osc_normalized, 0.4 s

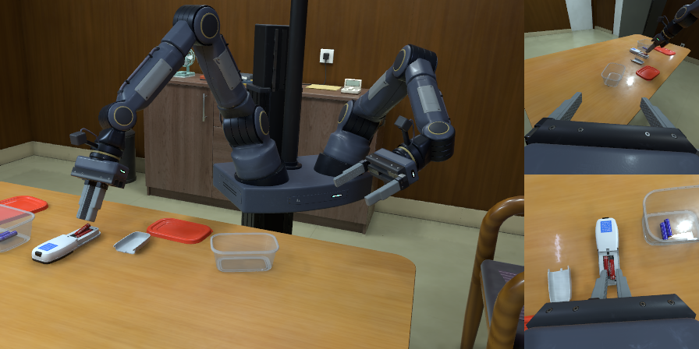R 314 -680 50, 33 -38 -86, -76 -65 0, 14. L 570 -178 140, -3 -91 -41, -100 3 0, 108. Camera 1350 -779 468, -85 42 -30, 43 90 5

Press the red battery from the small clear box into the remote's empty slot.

[-0.024, 0.029, -0.029, -0.201, -0.170, -0.001, 0.81, 0.000, 0.000, 0.000, 0.000, 0.000, 0.000, -0.96]
